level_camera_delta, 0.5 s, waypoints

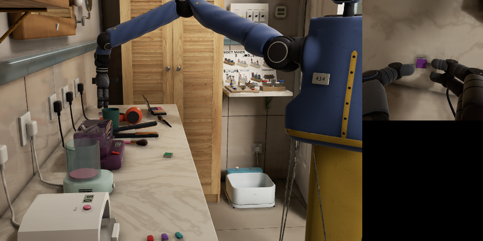R -411 401 1978, -5 100 -1, 26 1 -96, 31, tips 0 -27 159, 15 26 160, -15 26 160. Base. Camera 441, 0 23 97, 100 0 0

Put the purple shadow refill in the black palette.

R497531500500499502501t500500500i500500500m500500500 B500500500
